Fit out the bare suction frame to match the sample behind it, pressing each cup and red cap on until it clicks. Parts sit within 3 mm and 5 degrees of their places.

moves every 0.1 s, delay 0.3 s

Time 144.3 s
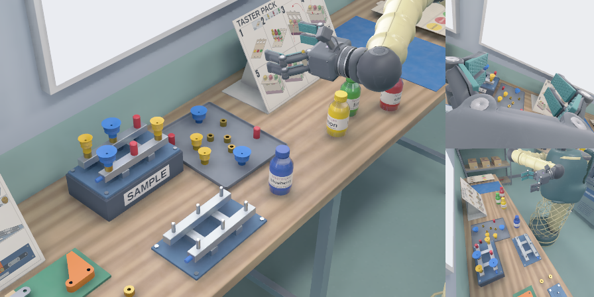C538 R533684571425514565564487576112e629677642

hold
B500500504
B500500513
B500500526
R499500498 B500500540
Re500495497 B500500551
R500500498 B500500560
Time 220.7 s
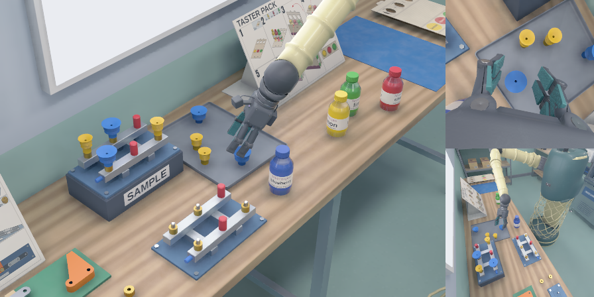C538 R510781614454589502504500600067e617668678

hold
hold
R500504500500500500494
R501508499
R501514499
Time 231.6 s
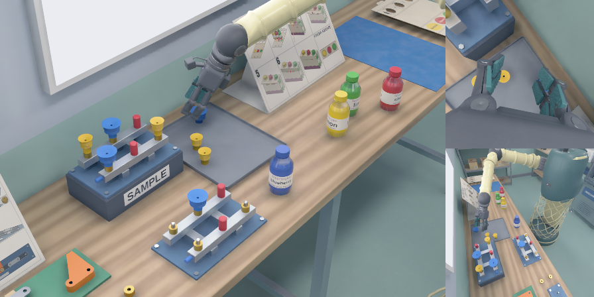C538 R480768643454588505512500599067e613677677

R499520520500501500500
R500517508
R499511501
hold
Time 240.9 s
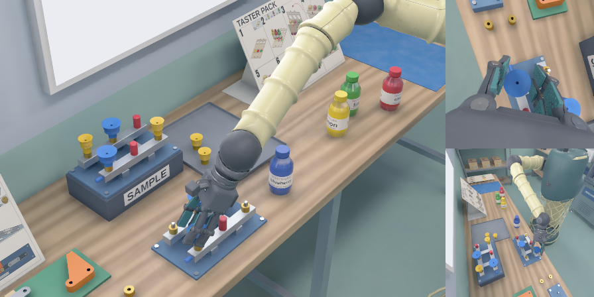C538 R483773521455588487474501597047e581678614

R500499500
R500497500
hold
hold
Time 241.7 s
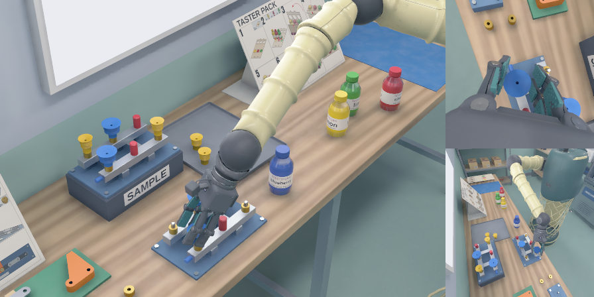C538 R483773521455588487474501597047e581678614

hold
hold
hold
R500489500
R501476502
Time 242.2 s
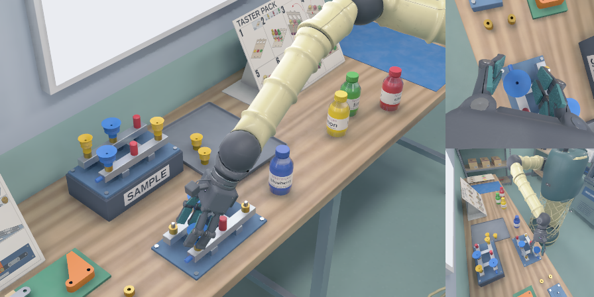C538 R483773521455588488474500597064e581678614

R502466512500501500500
R504465524500501500483
R505475540500501500500
R507492550500502499500
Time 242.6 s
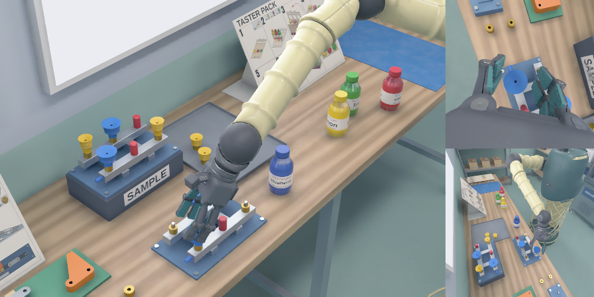C538 R483767522455588488474500597064e582675615

R507503556500502499500
R507508556500502500500
R506510556500503500500
R505510556500503499500
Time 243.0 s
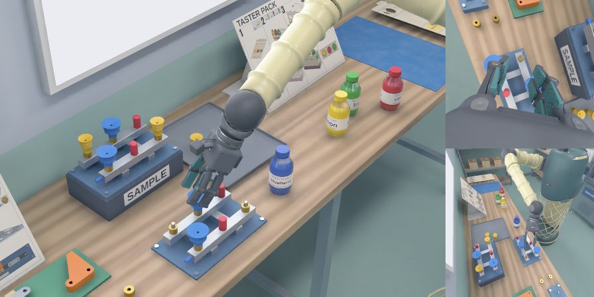C538 R486758540454588489476500597047e587668628

R502510555500502499500
R500510555500502499500
R498510555500503499500
R497509555500503500500
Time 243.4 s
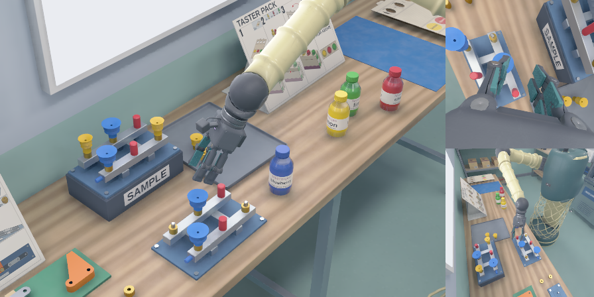C538 R488762565454588491480500598047e595668646

R495510555500502500500
R494511554500502500500
R493514551
R494516546501501500500
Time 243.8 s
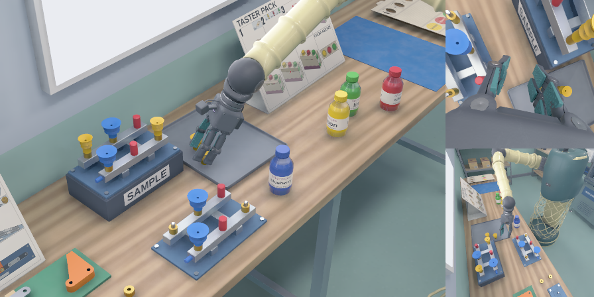C538 R487767589454588492483500599047e602671660

R496519533501501500500
R497521520
R499518509
R500511503
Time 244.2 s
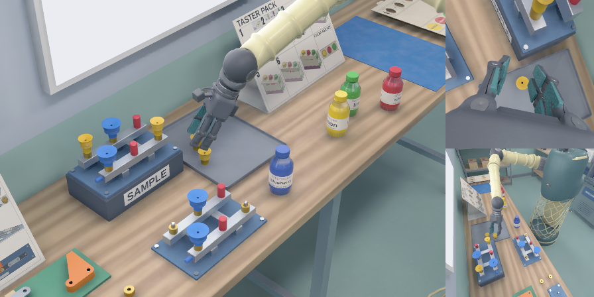C538 R485773611454589493485500599047e607677670

R500505500
hold
R500500499
hold
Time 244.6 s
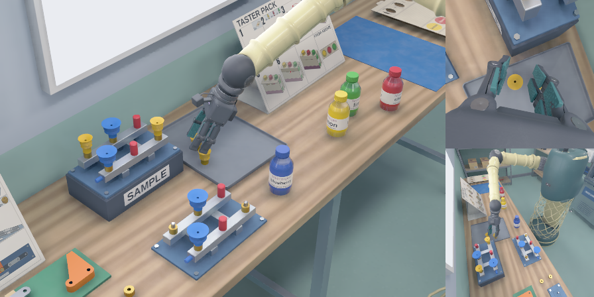C538 R484780615454589494486500599047e607682672

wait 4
R501504500
R502508499
R502515499
R501519500
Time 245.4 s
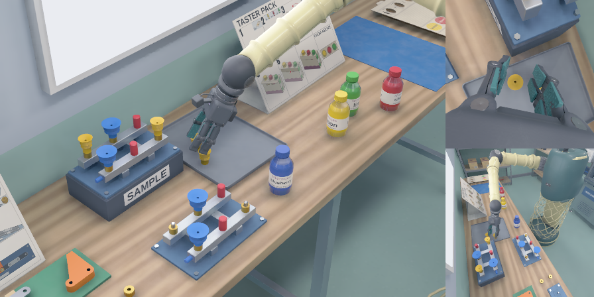C538 R484780614454589494486500599047e607682672

R500517500
R500512500
hold
R500502500
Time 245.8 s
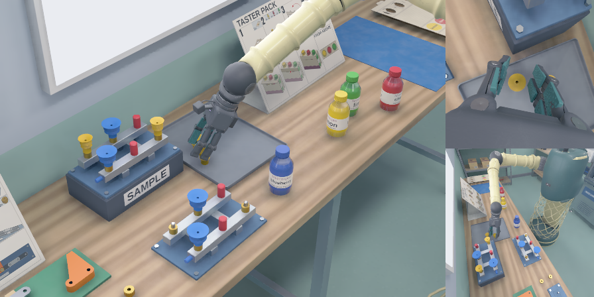C538 R485786614454589494486500599047e606685672

hold
R500500499500500500482
hold
hold
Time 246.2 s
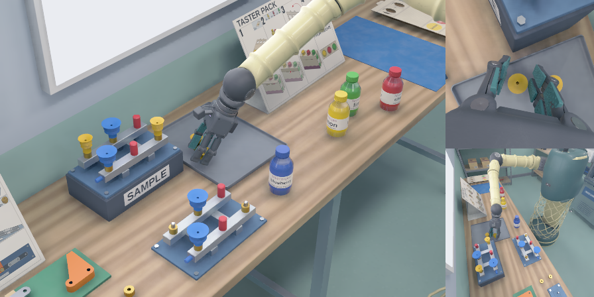C538 R485790614454589494486500599047e605686671

hold
hold
hold
R501491500
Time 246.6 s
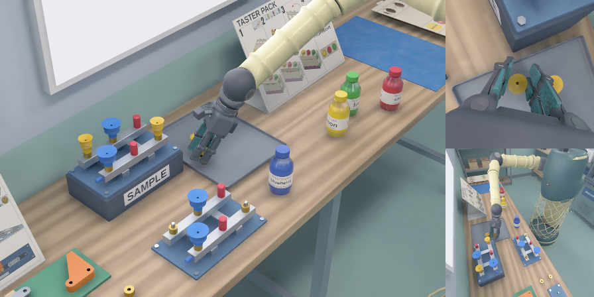C538 R485790614454589494486500599032e605686671

R502482498
R505475488
R509475478
R510479476
